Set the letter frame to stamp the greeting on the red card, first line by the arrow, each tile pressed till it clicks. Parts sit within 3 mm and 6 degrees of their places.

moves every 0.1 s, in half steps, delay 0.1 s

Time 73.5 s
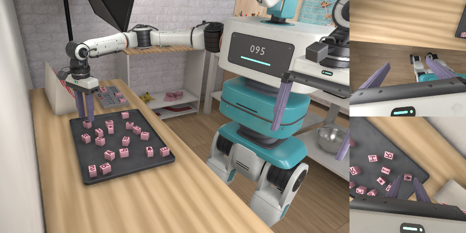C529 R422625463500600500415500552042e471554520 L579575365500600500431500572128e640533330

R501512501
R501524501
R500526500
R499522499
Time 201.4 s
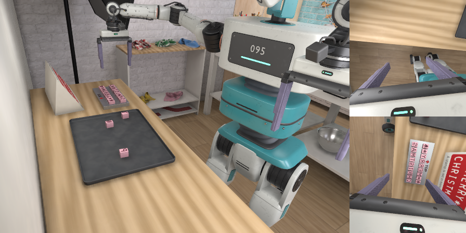C529 R433598552500600501412500452128e507534562 L579575365500600500431500572128e640533329

hold
R500500500
hold
R500500500
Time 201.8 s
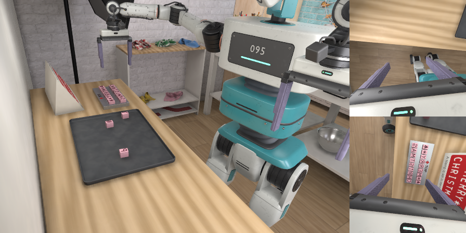C529 R433597551500600501412500452128e507533562 L579575365500600500431500572128e640533329

hold
hold
hold
hold
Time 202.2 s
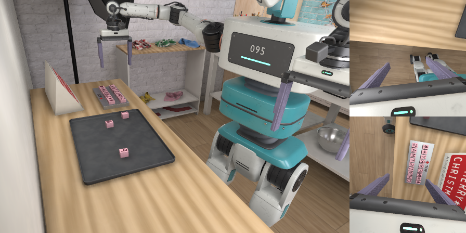C529 R433597551500600500412500452128e507533562 L579575365500600500431500572128e640533329

done
